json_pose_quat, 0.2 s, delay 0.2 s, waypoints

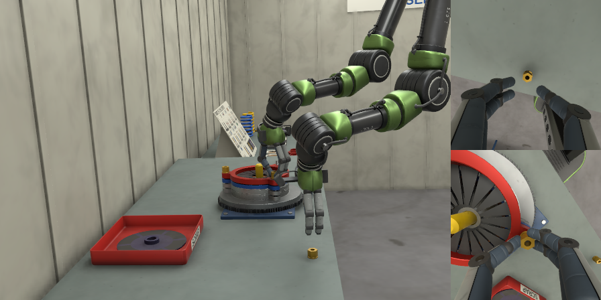R 527 92 127, -6 5 -100, -79 61 8, 10, tips 0 -14 144, 12 10 144, -12 16 146. L 425 419 81, -1 8 -100, 15 -99 -8, 34, tips 0 26 146, 12 -26 146, -12 -25 146. Base. Camera 436 1609 519, 15 -97 -20, -99 -14 -6
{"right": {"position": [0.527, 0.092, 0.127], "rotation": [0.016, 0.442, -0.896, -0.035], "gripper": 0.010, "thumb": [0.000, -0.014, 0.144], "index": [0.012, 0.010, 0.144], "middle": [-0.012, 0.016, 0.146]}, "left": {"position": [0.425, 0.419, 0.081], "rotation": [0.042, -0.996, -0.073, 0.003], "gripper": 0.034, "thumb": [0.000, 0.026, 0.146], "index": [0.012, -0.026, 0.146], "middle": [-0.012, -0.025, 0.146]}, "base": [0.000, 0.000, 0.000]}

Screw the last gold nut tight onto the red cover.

{"right": {"position": [0.525, 0.092, 0.129], "rotation": [-0.005, -0.096, -0.995, -0.034], "gripper": 0.000, "thumb": [0.000, 0.017, 0.125], "index": [0.012, -0.010, 0.134], "middle": [-0.012, -0.012, 0.132]}, "left": {"position": [0.425, 0.420, 0.080], "rotation": [0.043, -0.997, -0.065, 0.002], "thumb": [0.000, 0.026, 0.145], "index": [0.012, -0.026, 0.147], "middle": [-0.012, -0.026, 0.146]}}
